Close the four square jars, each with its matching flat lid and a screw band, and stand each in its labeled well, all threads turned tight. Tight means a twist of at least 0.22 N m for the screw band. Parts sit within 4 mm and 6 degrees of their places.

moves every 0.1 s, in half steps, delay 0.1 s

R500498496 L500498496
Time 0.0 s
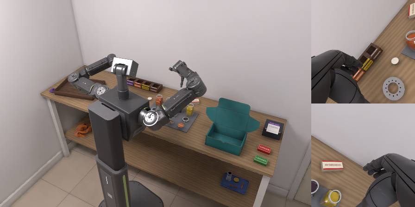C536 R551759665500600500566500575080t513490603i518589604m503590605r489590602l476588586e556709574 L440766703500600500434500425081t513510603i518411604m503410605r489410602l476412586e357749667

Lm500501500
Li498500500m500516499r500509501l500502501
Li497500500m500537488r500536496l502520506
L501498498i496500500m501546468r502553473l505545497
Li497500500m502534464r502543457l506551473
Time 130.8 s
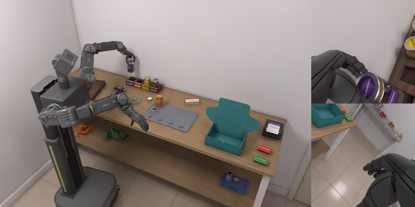C536 R474759550500600500594500466080t513490603i518589604m503590605r489590602l476588586e391709512 L442780793500600500413500450047t513493605i520434605m505433606r492464547l482464543e370725731

L504574495
L504576495t500484499i498508499
L502566494
L502542494
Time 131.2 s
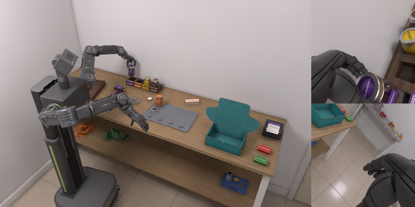C536 R474759550500600500594500466080t513490603i518589604m503590605r489590602l476588586e391709512 L443792793500600499413500450047t513493605i520434605m505433606r492464547l482464543e371729732

L500522496
hold
hold
L496496498
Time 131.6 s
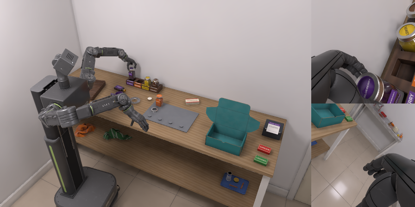C536 R474759550500600500594500466080t513490603i518589604m503590605r489590602l476588586e391709512 L443797793500600500413500451047t513493605i519434605m505433606r492464547l482464543e371732733

hold
hold
hold
hold
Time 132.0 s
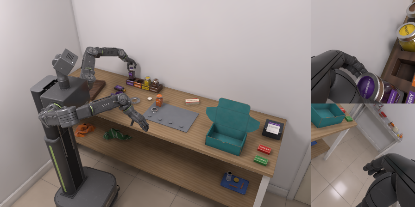C536 R474759550500600500594500466080t513490603i518589604m503590605r489590602l476588586e391709512 L443797793500600500413500450047t513493605i519434605m505433606r492464547l482464543e371732733

L496494498
hold
hold
hold
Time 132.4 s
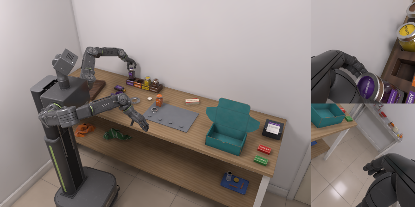C536 R474759550500600500594500466080t513490603i518589604m503590605r489590602l476588586e391709512 L443797793500600500413500450047t513493605i519434605m505433606r492464547l482464543e371732733

L498506499
L500516500t499484499
L500524500
L500526500
